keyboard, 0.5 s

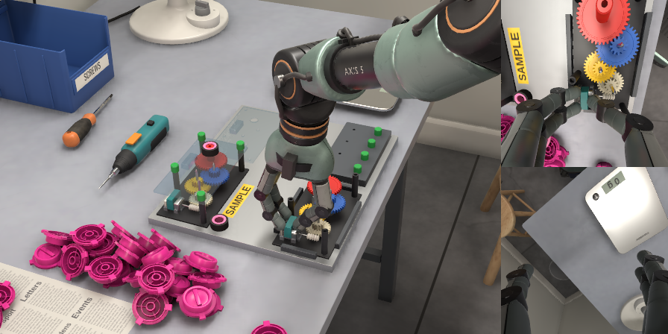R 213 519 1384, 0 100 0, -83 0 -55, 126, tips 0 -75 146, 12 74 147, -12 74 147. L 29 688 824, -10 99 6, 89 12 -43, 7, tips 0 12 145, 12 -13 146, -12 -11 146. Base. Camera 735, -2 59 81, 100 4 0

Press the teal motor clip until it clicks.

L> z2 thumb 0 6 1 index 0 -5 1 middle 0 -4 1
